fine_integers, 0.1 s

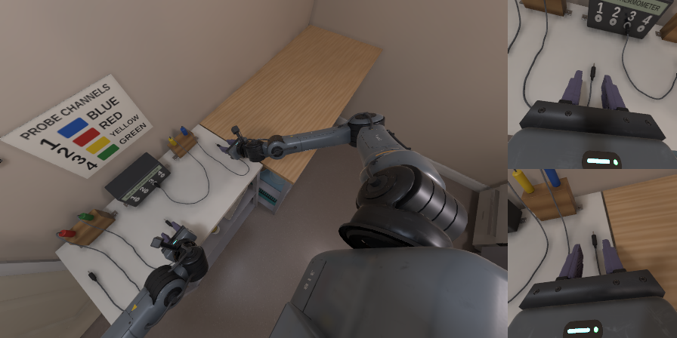R 560 -339 62, 83 -2 -56, -2 -100 1, 38. L 485 67 64, 81 0 -58, 0 -100 0, 37. Base. Camera 196 -51 721, 26 -36 -90, -81 -58 0
55999,-33931,6205,27616,-163,14702,3788,48543,6723,6445,-27919,6,-14384,3747,0,0,0

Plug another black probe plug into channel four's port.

55951,-34281,6190,27628,-169,14703,3788,48441,6369,6303,-27911,26,-14395,3747,20,3,3
